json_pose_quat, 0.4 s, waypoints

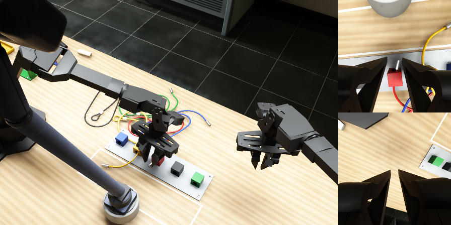R 225 -300 149, -1 -1 -100, -39 92 0, 14. L 146 -10 53, -23 0 -97, 21 98 -5, 27. Camera -313 -285 893, 59 28 -75, 47 -88 3
{"right": {"position": [0.225, -0.300, 0.149], "rotation": [0.004, 0.201, -0.980, 0.003], "gripper": 0.014}, "left": {"position": [0.146, -0.010, 0.053], "rotation": [0.117, -0.108, -0.987, 0.014], "gripper": 0.027}}

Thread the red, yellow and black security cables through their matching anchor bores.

{"left": {"position": [0.147, -0.005, 0.025], "rotation": [0.121, -0.133, -0.984, -0.011]}}
